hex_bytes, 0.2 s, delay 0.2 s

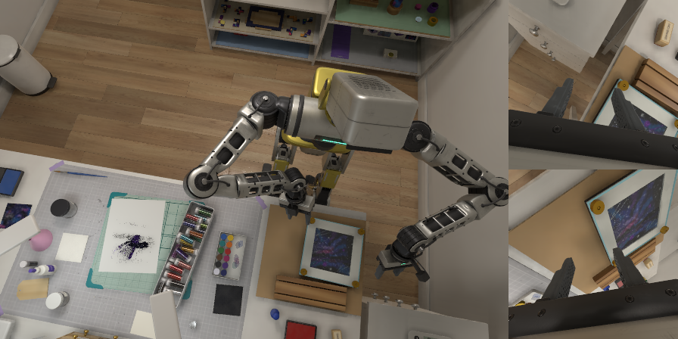R 176 1022 140, 20 87 -45, 86 -37 -34, 58. L 470 1022 -47, -1 87 -50, -99 -9 -13, 58. Base. Camera 1145, 1 95 30, 100 -1 0

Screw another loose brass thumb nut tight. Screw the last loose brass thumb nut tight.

800800800800800800720800800800800800800721800800800
